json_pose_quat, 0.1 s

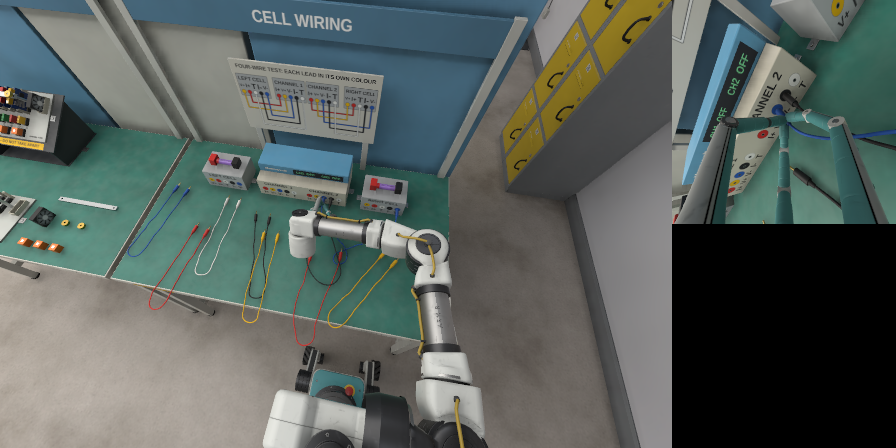R 699 183 52, 84 0 -55, -55 0 -84, 0, tips 0 -2 195, 8 4 199, -7 5 198. Base. Camera 123 11 988, 47 10 -88, 20 -98 0
{"arm": {"position": [0.699, 0.183, 0.052], "rotation": [0.338, -0.622, 0.622, -0.334], "gripper": 0.000, "thumb": [0.000, -0.002, 0.195], "index": [0.008, 0.004, 0.199], "middle": [-0.007, 0.005, 0.198]}, "base": [0.000, 0.000, 0.000]}

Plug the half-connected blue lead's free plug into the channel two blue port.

{"arm": {"position": [0.713, 0.181, 0.053], "rotation": [0.341, -0.622, 0.620, -0.336], "gripper": 0.012, "thumb": [0.000, 0.006, 0.192], "index": [-0.014, -0.008, 0.188], "middle": [0.014, -0.008, 0.188]}}
